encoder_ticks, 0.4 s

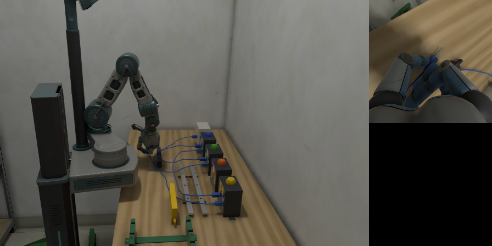R joints -104 116 24 142 -30 18 -9, 268 270 53, 1 48 -88, 100 8 5, 10, tips 0 -16 158, -23 0 98, 0 12 157, 10 0 138. Torso joints 585. Base. Camera 7 -1229 770, 28 90 -34, 96 -28 4
869,3371,2323,3660,1709,2254,1940,10,0,-16,158,-23,0,98,0,12,157,10,0,138,585,0,0,2048

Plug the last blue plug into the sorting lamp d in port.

875,3463,2193,3634,1723,2331,2162,0,0,1,149,-23,0,99,0,-8,146,11,0,137,585,0,0,2048
